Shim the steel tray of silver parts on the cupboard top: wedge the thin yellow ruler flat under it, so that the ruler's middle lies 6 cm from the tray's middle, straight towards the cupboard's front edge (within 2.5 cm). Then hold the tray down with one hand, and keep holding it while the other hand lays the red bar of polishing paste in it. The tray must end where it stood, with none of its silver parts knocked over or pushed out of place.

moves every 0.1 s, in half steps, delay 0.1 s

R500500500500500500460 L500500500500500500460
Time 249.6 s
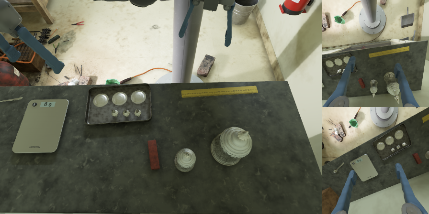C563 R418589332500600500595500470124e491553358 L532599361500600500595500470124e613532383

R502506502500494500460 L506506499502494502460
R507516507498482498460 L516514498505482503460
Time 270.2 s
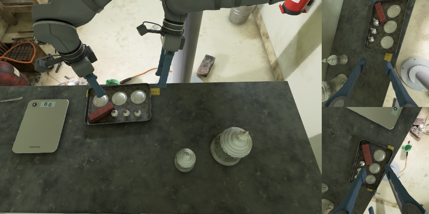C563 R442629338500600503445498584060e510529374 L498632347477588458488540591060e595561373

hold
hold
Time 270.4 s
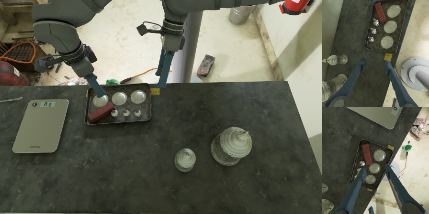C563 R442629338500600503445498584060e510529374 L498632347477588458488540591060e595560373

done
